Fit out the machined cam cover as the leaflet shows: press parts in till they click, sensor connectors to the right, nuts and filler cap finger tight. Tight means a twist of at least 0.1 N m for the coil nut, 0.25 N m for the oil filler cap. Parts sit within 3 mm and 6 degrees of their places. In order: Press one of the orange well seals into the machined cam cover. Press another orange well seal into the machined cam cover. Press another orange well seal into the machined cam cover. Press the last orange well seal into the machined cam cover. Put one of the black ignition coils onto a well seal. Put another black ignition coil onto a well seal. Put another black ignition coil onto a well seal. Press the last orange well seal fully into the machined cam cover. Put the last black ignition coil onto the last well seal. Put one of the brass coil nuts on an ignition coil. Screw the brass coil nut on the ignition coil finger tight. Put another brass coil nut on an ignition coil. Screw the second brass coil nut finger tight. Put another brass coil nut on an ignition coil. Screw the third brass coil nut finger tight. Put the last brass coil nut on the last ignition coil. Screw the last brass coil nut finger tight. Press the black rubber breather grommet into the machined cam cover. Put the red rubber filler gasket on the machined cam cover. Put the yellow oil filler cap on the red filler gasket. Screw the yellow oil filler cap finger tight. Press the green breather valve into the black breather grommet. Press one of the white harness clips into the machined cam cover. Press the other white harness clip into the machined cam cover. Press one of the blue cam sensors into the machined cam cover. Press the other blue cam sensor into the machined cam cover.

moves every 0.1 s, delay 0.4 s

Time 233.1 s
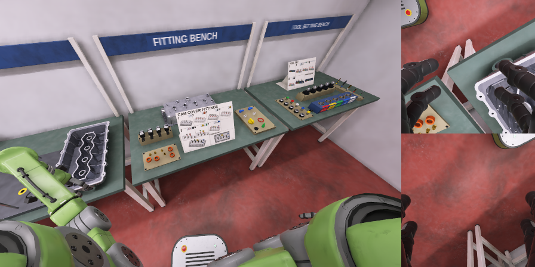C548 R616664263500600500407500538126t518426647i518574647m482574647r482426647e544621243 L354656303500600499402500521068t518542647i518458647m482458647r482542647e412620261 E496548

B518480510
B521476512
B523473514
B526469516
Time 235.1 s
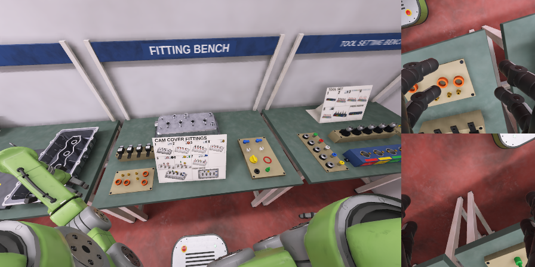C548 R616664263500600500407500538126t518426647i518574647m482574647r482426647e542621240 L354656303500600499402500521068t518542647i518458647m482458647r482542647e410620259 E496548

B546447527
B545449526
B544451525
B542453524
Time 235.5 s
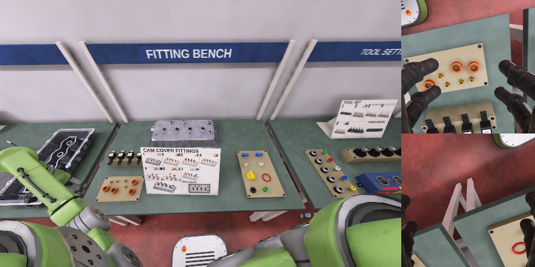C548 R616664263500600500407500538126t518426647i518574647m482574647r482426647e541621240 L354655303500600499402500521068t518542647i518458647m482458647r482542647e410620260 E496548

B540455524
B537457522
B535459521
B533462519
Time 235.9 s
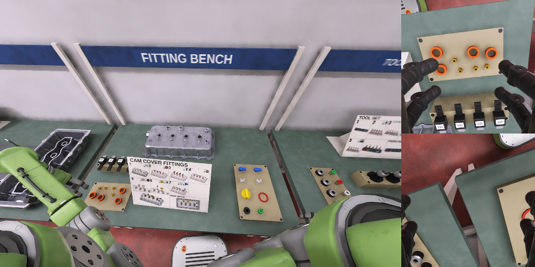C548 R615664263500600500407500538126t518426647i518574647m482574647r482426647e541621240 L354655303500600499402500521068t518542647i518458647m482458647r482542647e409620259 E496548

B530465518
B527469516
B524472514
B521476512
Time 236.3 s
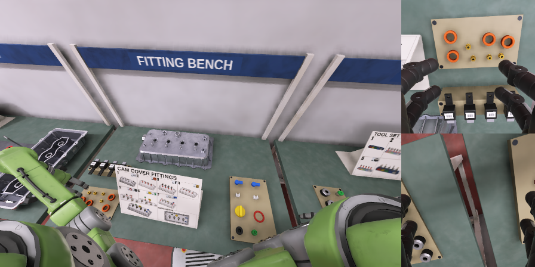C548 R616664263500600500407500538126t518426647i518574647m482574647r482426647e542621241 L354655303500600499402500521068t518542647i518458647m482458647r482542647e410620259 E496548

B518479511
B514483509
B511487506
B507492504
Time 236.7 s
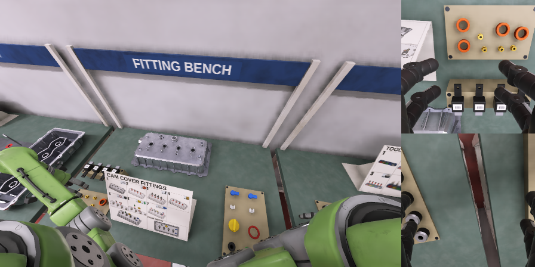C548 R616664263500600500407500538126t518426647i518574647m482574647r482426647e542621241 L354655303500600499402500521068t518542647i518458647m482458647r482542647e411620260 E496548

B504496502
hold
hold
hold
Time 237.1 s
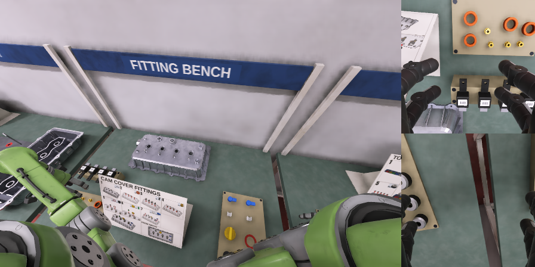C548 R615664263500600500407500538126t518426647i518574647m482574647r482426647e543621242 L354655303500600499402500521068t518542647i518458647m482458647r482542647e411620260 E496548

hold
hold
hold
hold
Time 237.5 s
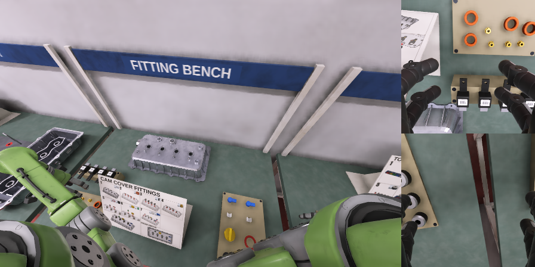C548 R616664263500600500407500538126t518426647i518574647m482574647r482426647e545621243 L354656303500600499402500521068t518542647i518458647m482458647r482542647e413620261 E496548

hold
hold
L502507501
L503517504e503509500
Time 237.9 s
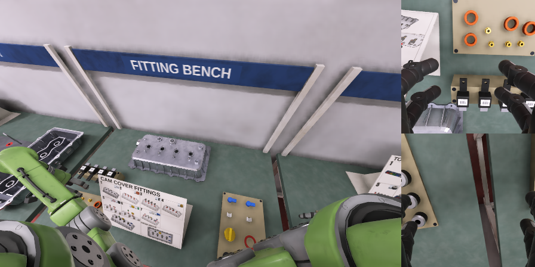C548 R616664263500600500407500538126t518426647i518574647m482574647r482426647e544621243 L354656303500600499402500521068t518542647i518458647m482458647r482542647e412620261 E496548

L504526506e506511499
L505533507
L504537505
L502535502
L501528499501501501500
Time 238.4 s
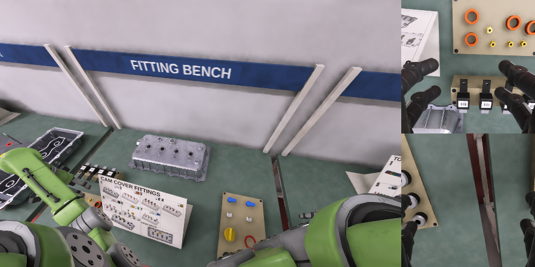C548 R616664263500600500407500538126t518426647i518574647m482574647r482426647e544621244 L355659304500600499402500521068t518542647i518458647m482458647r482542647e413622261 E496548

L501519498
L501509499
L501502499
L500499499501500500500
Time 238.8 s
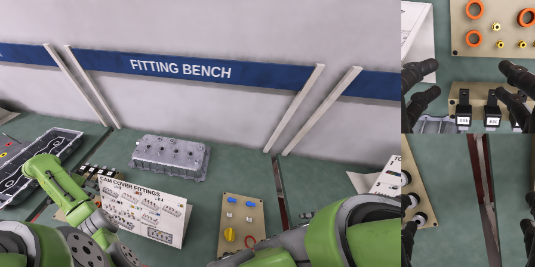C548 R616663263500600500407500538126t518426647i518574647m482574647r482426647e544621243 L356674307501600499402501521068t518542647i518458647m482458647r482542647e415629261 E496548

hold
L501497499t500498500i500503500m500503500r500497500
L501488499t500492500i500508500m500508500r500492500
L500477499t500488500i500512500m500512500r500488500
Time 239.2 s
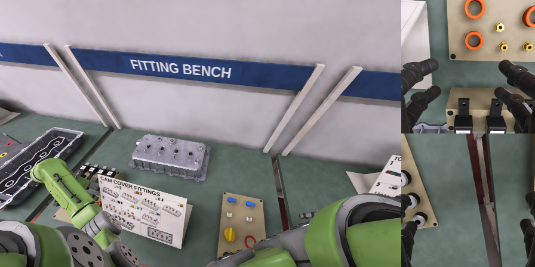C548 R616663263500600500407500538126t518426647i518574647m482574647r482426647e544621243 L356680307500600500402500522068t518542647i518458647m482458647r482542647e416632260 E496548

L500465499t500488500i500512500m500512500r500488500
L501455499t500497499i500504499m500504499r500496499e496471503
L501452499t500488497i500517496m500517496r500483496e497462502
L500457499t500496500i500504500m500504500r500496500e498461501
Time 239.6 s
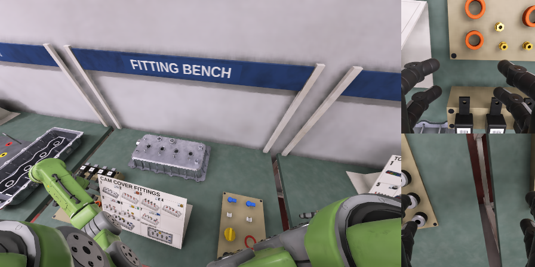C548 R616663263500600500407500538126t518426647i518574647m482574647r482426647e545621243 L356678306500600500402500522062t518539647i518461647m482461647r482539647e416631260 E496548

L500470497t500493498i500509498m500509498r500491498e498473501
L499484496t500485495i500520493m500520493r500480493e499484499
L496505493t500501501i500497501m500497501r500503501e500498497
L493523489500499500500e501509494
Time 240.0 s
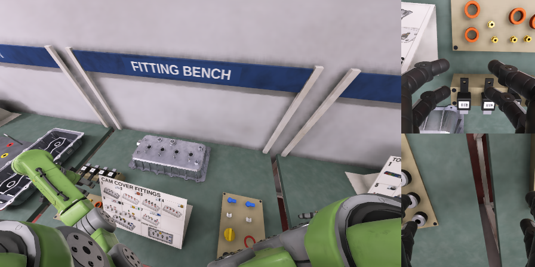C548 R616665263500600500407500538126t518426647i518574647m482574647r482426647e544622243 L356662307499600500402499522039t518528646i518473646m482473646r482527646e415622261 E496548

L492537486
L492544486
L495547490
L498548496t500501500
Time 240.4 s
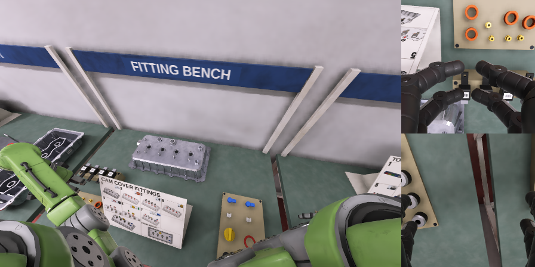C548 R616665263500600500407500538126t518426647i518574647m482574647r482426647e544622243 L355655305500600500402500522011t518515643i518488642m482488642r482512642e414614261 E496548

L500548498
L501546499
L501537499
L501526500
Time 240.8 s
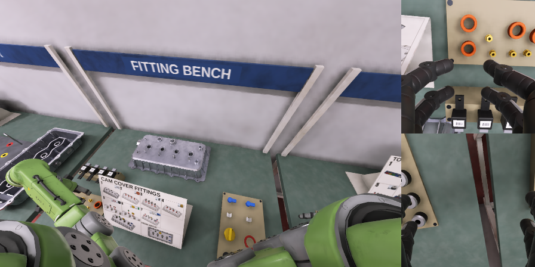C548 R616664263500600500407500538126t518426647i518574647m482574647r482426647e544622244 L352673300501600500402501521033t518524647i518475646m482475646r482525646e415623258 E496548

L500513500
hold
hold
hold
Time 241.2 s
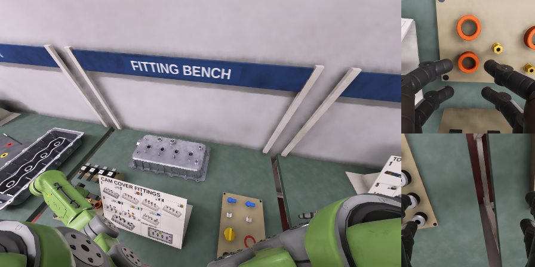C548 R616664263500600500407500538126t518426647i518574647m482574647r482426647e544622243 L352693300501600500402501521034t518525647i518475646m482475646r482525646e416630257 E496548

L501505499
L501512499
L501517499
L501518500
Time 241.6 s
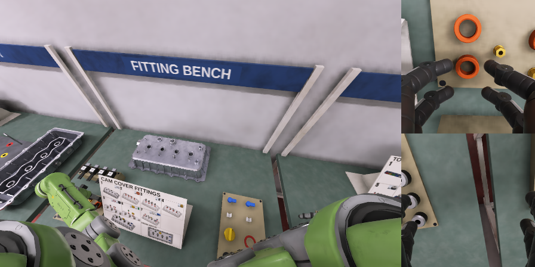C548 R616664263500600500407500538126t518426647i518574647m482574647r482426647e544622243 L352696300500600500402500521034t518525647i518475646m482475646r482525646e416632257 E496548

L500514500
L501509499
L501504499
hold
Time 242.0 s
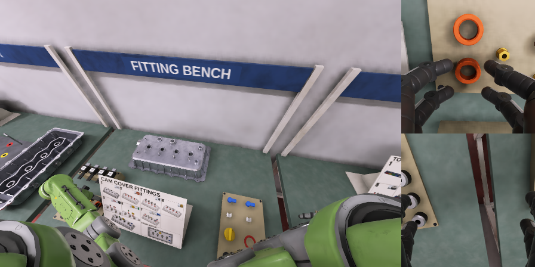C548 R616664263500600500407500538126t518426647i518574647m482574647r482426647e544622243 L352701300500600500402500521034t518525647i518475646m482475646r482525646e416633257 E496548

hold
Lt500497500i500502500m500502500r500498500
Lt500495500i500508500m500508500r500492500
Lt500495500i500510500m500510500r500490500
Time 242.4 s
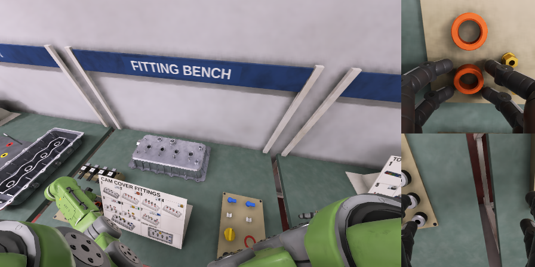C548 R616664263500600500407500538126t518426647i518574647m482574647r482426647e544622243 L352706300500600500402500521034t518525647i518475646m482475646r482525646e416634257 E496548

Lt500495500i500504500m500504500r500496500
Lt500495500i500504500m500504500r500496500
Lt500497499i500504499m500504499r500496499
Lt500490496i500515495m500515495r500485495
Lt500488495i500519492m500519492r500481492
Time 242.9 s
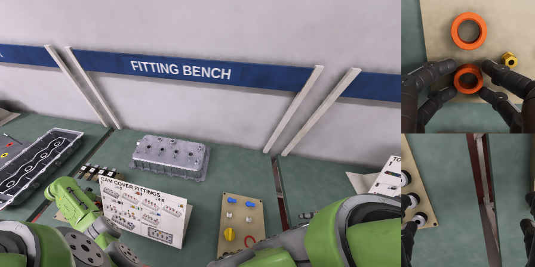C548 R616664263500600500407500538126t518426647i518574647m482574647r482426647e544622243 L352706300500600500402500521024t518521647i518481646m482481646r482519646e416634257 E496548

L500498499r500482492
L500495499
L501491499i500515494m500514494
L501486500t499491496i500514494r500484493
